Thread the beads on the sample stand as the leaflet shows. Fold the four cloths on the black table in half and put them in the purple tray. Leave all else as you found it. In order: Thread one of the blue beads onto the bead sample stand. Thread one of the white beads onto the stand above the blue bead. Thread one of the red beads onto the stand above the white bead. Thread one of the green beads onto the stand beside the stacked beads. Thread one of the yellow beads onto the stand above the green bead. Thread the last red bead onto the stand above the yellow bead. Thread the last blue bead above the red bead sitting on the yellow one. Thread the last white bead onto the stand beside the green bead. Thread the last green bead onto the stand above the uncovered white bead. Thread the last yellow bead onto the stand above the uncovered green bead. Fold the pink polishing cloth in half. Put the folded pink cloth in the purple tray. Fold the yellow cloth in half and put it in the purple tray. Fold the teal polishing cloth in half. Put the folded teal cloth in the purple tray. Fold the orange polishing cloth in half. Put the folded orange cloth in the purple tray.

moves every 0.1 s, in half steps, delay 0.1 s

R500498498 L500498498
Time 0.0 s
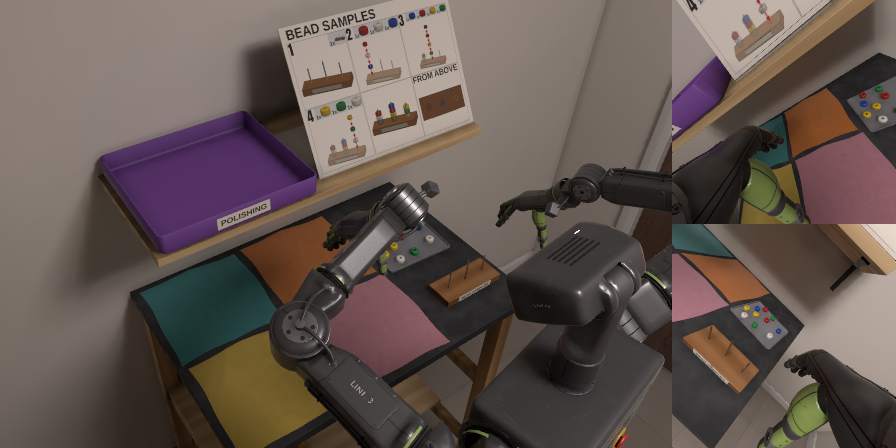C541 R611747530500600501430500571096t515488623i521606624m504606625r487607622l472604602e682677465 L512722484500600500571500429096t515512623i521394624m504394625r487393622l472396602e484692406

Rm500498500
Ri498500500m500481499r500489501l500498501
Ri496500500m500456485r500458494l502476507
Ri495500500m502444462r502436467l506446496
Rm502458456r503448447l507439468
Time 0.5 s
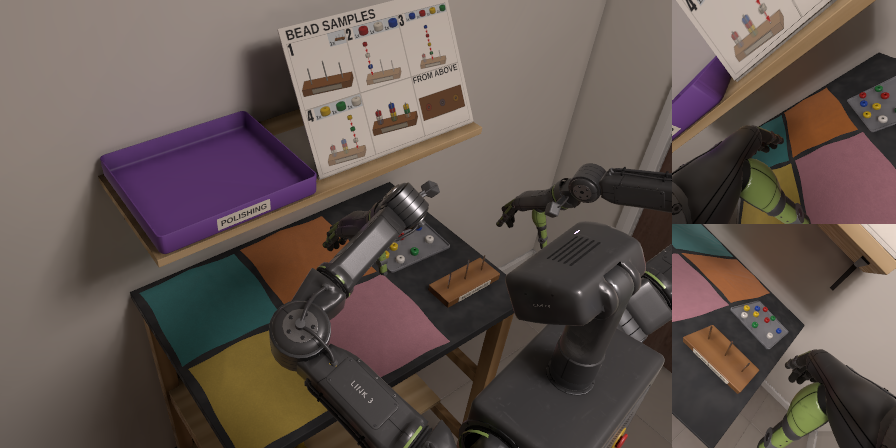C541 R611747530500600501430500571081t515488623i517606624m504562610r488564614l474578609e682677465 L512722484500600500571500429096t515512623i521394624m504394625r487393622l472396602e484692406

Ri498500500m502482468r502476456l504462454
Rl502488463
Rm500499494l500500483
Rt500501500i500499500m500500496r500501495l501500494
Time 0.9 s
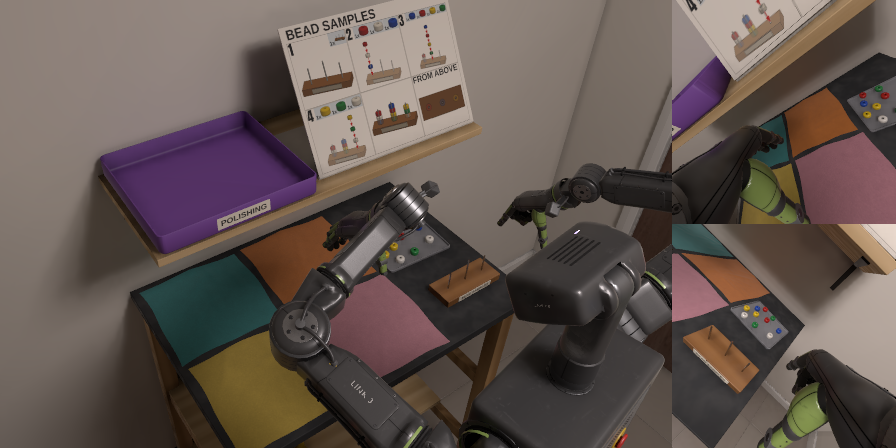C541 R611747530500600501430500571072t515488623i516605624m506544578r490540571l478539563e682677465 L512722484500600500571500429096t515512623i521394624m504394625r487393622l472396602e484692406

R494498501t500504501i500496501m500500496
R487500507t500513503i500487503m500499497r500500496l501500498
R474502515t500504501i500497501m500500499r500500499l500501500
R462504526t500502500l500500501
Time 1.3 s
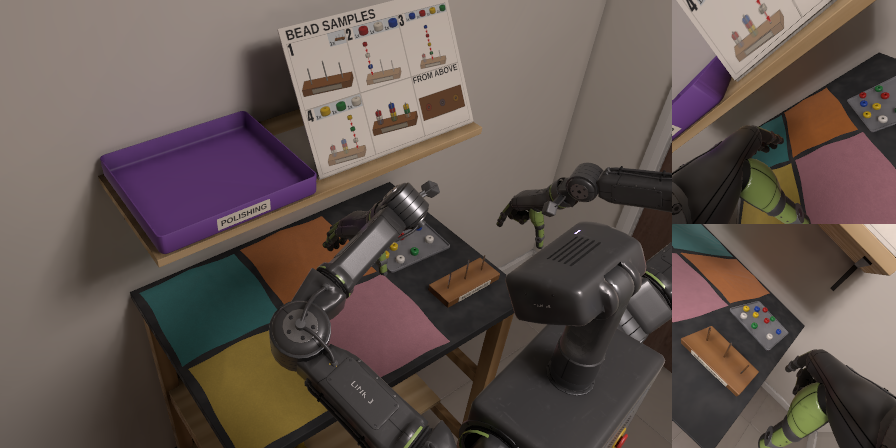C541 R608747532500600501430500571058t515496625i516596626m506543574r490540566l479539559e681679468 L512722484500600500571500429096t515512623i521394624m504394625r487393622l472396602e484692406

R454506534t500501500i500498500l500500501
R448508537t500515502i500483502m500500498r500500498l500500498
R446510537t500504500i500496500m500500501r501500500l500500499
R446510537t500502499i500500499m500500501r500500501e471562561
